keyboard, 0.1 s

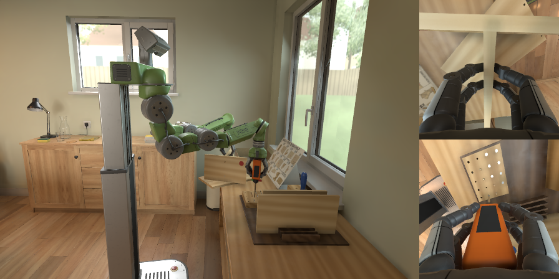R 254 437 1214, -2 100 -2, 97 1 -26, 31, tips 19 -23 145, 18 24 145, -18 26 146, -18 -25 145. L 134 455 1642, 2 100 2, -96 2 26, 7, tips 18 11 145, 18 -12 145, -18 -13 145, -18 11 145. Base. Camera 1362, 0 20 98, 100 -1 0

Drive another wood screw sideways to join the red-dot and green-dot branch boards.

R> s1 x15 L> x7
